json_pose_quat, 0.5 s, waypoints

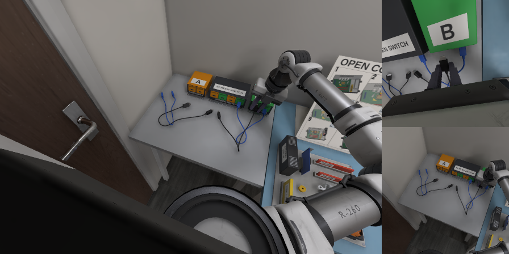R 765 -47 68, 1 19 -98, -2 -98 -19, 19. Camera 238 27 574, 54 22 -81, 37 -93 0
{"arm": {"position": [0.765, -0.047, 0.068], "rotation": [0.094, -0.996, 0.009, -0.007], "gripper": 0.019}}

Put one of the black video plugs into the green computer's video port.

{"arm": {"position": [0.768, -0.050, 0.042], "rotation": [0.091, -0.996, 0.008, -0.009], "gripper": 0.010}}
